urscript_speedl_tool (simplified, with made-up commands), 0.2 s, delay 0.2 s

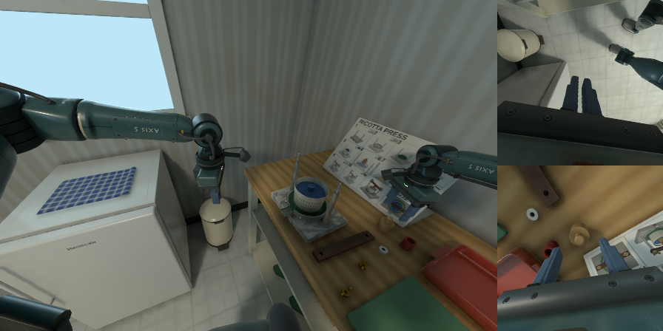R 496 437 377, -1 100 0, 0 0 100, 62. L -93 350 345, 0 100 1, -1 1 -100, 8. Base. Head 10 34. Camera 1393, 0 56 83, 100 0 0

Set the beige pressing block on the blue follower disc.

right: speedl(in_tool([-0.002, -0.002, 0.086, 0.00, 0.00, 0.00]), a=5)
right: rq_move(112)
left: speedl(in_tool([0.000, 0.000, 0.000, 0.00, 0.00, 0.00]), a=5)
left: rq_move(234)
set_base([0.000, 0.000, 0.00])
set_head([0.00, 0.00])
